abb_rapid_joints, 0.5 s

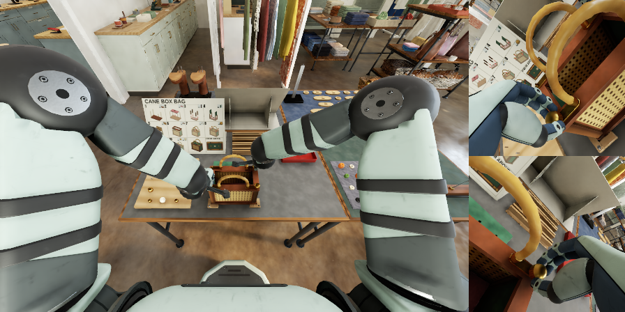R joints 129 4 39 111 47 12 19, 513 -91 147, -2 -1 -100, 98 -18 -2, 13, tips 12 29 103, 20 56 105, 5 53 104, -9 34 51. L joints 140 -1 34 134 36 24 26, 423 93 147, 0 0 -100, -100 1 0, 13, tips 15 -27 104, 20 -53 104, 5 -53 104, -8 -34 50. Torso joints 743. Base. Head 0 50. Camera 131 0 680, 64 0 -77, 0 -100 0
T_ROB_R: MoveAbsJ [128.8,3.6,38.8,111.1,46.6,12.2,19.2], vmax, fine, tool0;
T_ROB_R: g_MoveTo 13.3;
T_ROB_R: Set_thumb [12.0,28.6,103.2];
T_ROB_R: Set_index [20.5,56.2,104.8];
T_ROB_R: Set_middle [5.3,53.0,104.0];
T_ROB_R: Set_ring [-8.5,34.1,51.4];
T_ROB_L: MoveAbsJ [139.8,-1.3,34.0,134.0,36.1,24.0,25.7], vmax, fine, tool0;
T_ROB_L: g_MoveTo 13.1;
T_ROB_L: Set_thumb [15.0,-27.5,103.6];
T_ROB_L: Set_index [19.5,-53.0,104.4];
T_ROB_L: Set_middle [4.6,-53.4,104.5];
T_ROB_L: Set_ring [-8.0,-34.1,50.0];
Set_torso [743.4];
Set_base [0.0,0.0,0.0];
Set_head [-0.1,50.4];

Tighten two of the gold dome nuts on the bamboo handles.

T_ROB_R: MoveAbsJ [122.0,-11.1,42.9,90.5,70.8,-12.8,54.4], vmax, fine, tool0;
T_ROB_R: g_MoveTo 0.2;
T_ROB_R: Set_thumb [14.8,41.0,98.9];
T_ROB_R: Set_index [18.7,49.1,102.8];
T_ROB_R: Set_middle [5.3,48.4,102.5];
T_ROB_R: Set_ring [-8.5,35.1,47.6];
T_ROB_L: MoveAbsJ [141.0,9.7,10.2,130.4,-12.1,15.0,-46.3], vmax, fine, tool0;
T_ROB_L: g_MoveTo 0.0;
T_ROB_L: Set_thumb [12.1,-42.9,97.6];
T_ROB_L: Set_index [18.8,-46.6,102.9];
T_ROB_L: Set_middle [4.4,-45.1,101.6];
T_ROB_L: Set_ring [-8.0,-35.1,47.9];
Set_base [0.2,0.0,0.0];
Set_head [0.1,50.4];
